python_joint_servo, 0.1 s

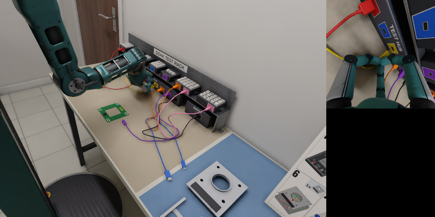R joints -3 2 99 31 -85 53, 508 71 29, 62 -3 -79, 39 -86 33, 0, tips 0 -9 138, 6 3 136, -9 5 138. Torso joints 721. Base. Camera -30 -603 554, 56 57 -60, 76 -64 9
arm.servo_j([-0.052, 0.043, 1.731, 0.549, -1.489, 0.931])
arm.gripper.move(0.000)
arm.move_thumb(0.000, -0.009, 0.138)
arm.move_index(0.006, 0.003, 0.136)
arm.move_middle(-0.009, 0.005, 0.138)
torso.move(0.721)
base.move(0.000, 0.000, 0.000)

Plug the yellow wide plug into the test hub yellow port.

arm.servo_j([-0.061, 0.055, 1.709, 0.541, -1.462, 0.938])
arm.move_thumb(0.000, -0.001, 0.132)
arm.move_index(-0.001, -0.001, 0.130)
arm.move_middle(0.002, -0.001, 0.130)
